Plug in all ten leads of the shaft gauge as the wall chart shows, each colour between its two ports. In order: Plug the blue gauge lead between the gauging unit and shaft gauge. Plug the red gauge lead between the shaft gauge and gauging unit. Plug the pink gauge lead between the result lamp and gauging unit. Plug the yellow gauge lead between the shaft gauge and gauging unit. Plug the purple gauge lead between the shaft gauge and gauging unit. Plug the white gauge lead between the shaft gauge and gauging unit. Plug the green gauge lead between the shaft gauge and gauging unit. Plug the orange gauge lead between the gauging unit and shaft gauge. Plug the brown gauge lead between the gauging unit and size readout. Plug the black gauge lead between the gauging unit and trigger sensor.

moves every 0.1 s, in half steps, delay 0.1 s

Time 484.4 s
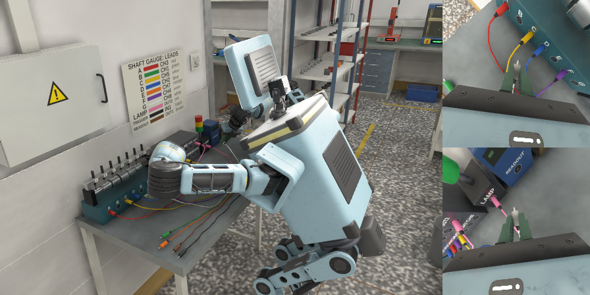C526 R494691657452583528580527554013e584633681 L424691539450587501501500600012e455628463

R453494472487470514500e503504501 L517496578500534500500e488488544
R454496469487468514500e498504501 L517496578500536500500e490488547
R453498467487468514500e494508501 L519496577500536500500e491492544
R452506465486470513500 L519502577500534500500e490498547
R452516465487474510500 L516512572500532500500e491504540
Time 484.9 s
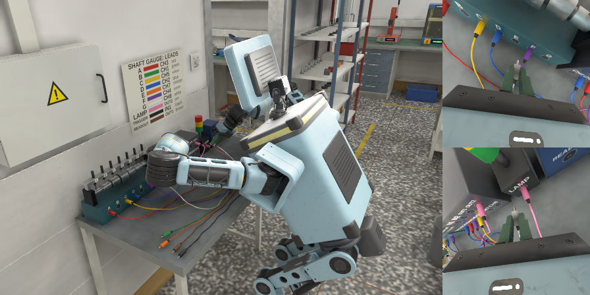C526 R481690648438578503557543570013e582635681 L429690561453587516534501594012e452626476

R459528466491478508500 L510526557502528499500e492512535
R465532467492484507500 L505536541502524499500
R474530476495490503500 L501536525500516500500
R481524483497494502500 L499530514501510502500
R489514493498496501500 L498516508
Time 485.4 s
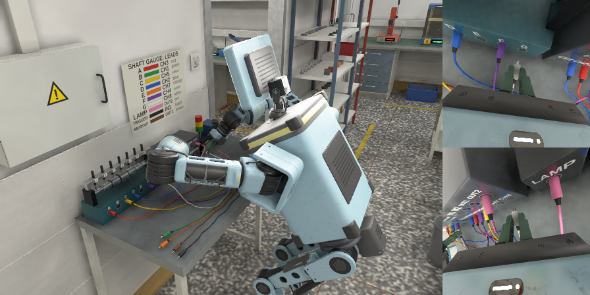C526 R472697641435575489545550574013e575639680 L430698571457587525551500586012e451630482

R493504500 L496504505500502500500
R495500503 L495500503
L497500502
R498500501 L498500501
hold
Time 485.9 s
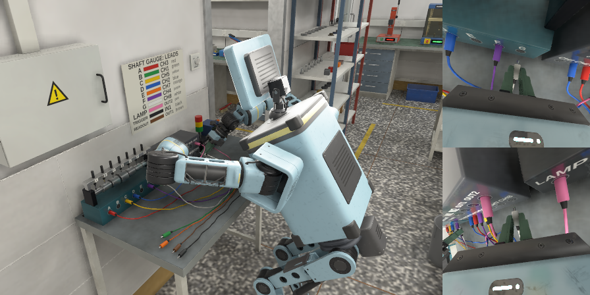C526 R471698641435575488544550574013e574640680 L429699572457587526552500586012e451631483

hold
R495500503 L493500504
R488500507 L486500508
R486500508 L484502509
R487500505 L486502508
R487500505 L488500507
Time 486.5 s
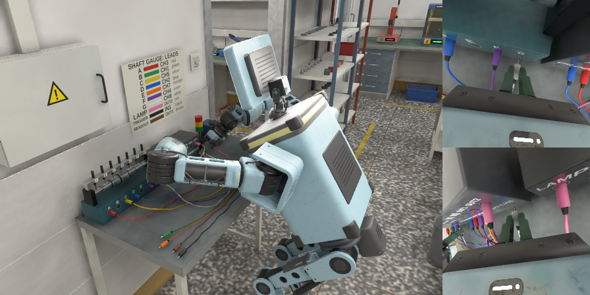C526 R468698643435575488544550574013e572640679 L426699573457587526552500586012e450631485

R488500507 L488498507
R485500511501502502500 L484498509501500502500
R480500514 L481500511502500503500
R479500515502502503500 L476498514
R479500515 L475498512
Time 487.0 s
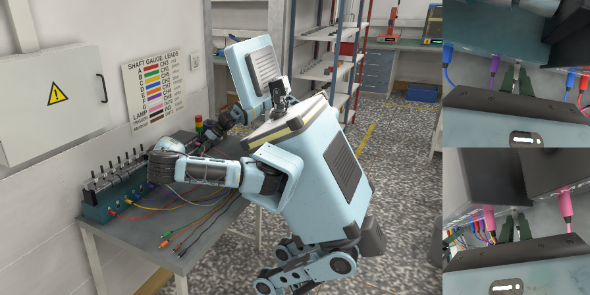C526 R466698644435575489545550574013e570640679 L424699575457587526552500586012e450632487

R480500514 L478498510503500505500
hold
hold
hold
R487500510 L487498505504500502500
